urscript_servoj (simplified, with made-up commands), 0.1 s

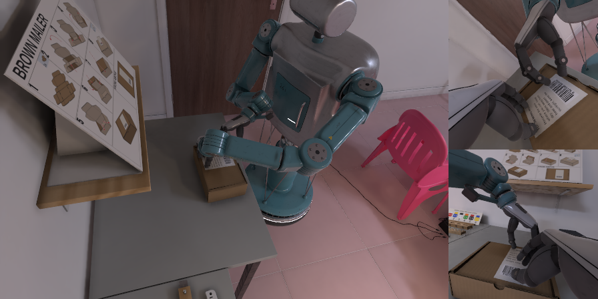R joints 38 3 -62 119 156 89 -89, 480 70 99, 41 50 -76, 89 -38 24, 18, tips 15 30 124, 21 63 125, 4 63 126. L joints 84 20 -69 65 101 -77 -66, 575 61 85, 5 -2 -100, 23 97 -1, 34, tips 15 -23 124, 21 -71 125, 4 -72 126. Torso joints 221. Base. Camera 892 597 822, -41 -54 -73, -85 52 9
right: servoj([0.6594, 0.0534, -1.0780, 2.0805, 2.7232, 1.5554, -1.5510])
right: rq_move(208)
right: set_thumb([0.015, 0.030, 0.124])
right: set_index([0.021, 0.063, 0.125])
right: set_middle([0.004, 0.063, 0.126])
left: servoj([1.4747, 0.3573, -1.2062, 1.1294, 1.7711, -1.3408, -1.1576])
left: rq_move(165)
left: set_thumb([0.015, -0.023, 0.124])
left: set_index([0.021, -0.071, 0.125])
left: set_middle([0.004, -0.072, 0.126])
set_torso([0.221])
set_base([0.000, 0.000, 0.0000])

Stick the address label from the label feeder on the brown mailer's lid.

right: servoj([0.6314, 0.1066, -1.0268, 2.1670, 2.7668, 1.5787, -1.5542])
right: rq_move(187)
right: set_thumb([0.015, 0.027, 0.124])
right: set_index([0.021, 0.066, 0.125])
right: set_middle([0.004, 0.067, 0.126])
left: servoj([1.4652, 0.3555, -1.2070, 1.1149, 1.7714, -1.3373, -1.1771])
left: rq_move(159)
left: set_thumb([0.012, -0.021, 0.124])
set_base([0.000, 0.000, -0.0001])
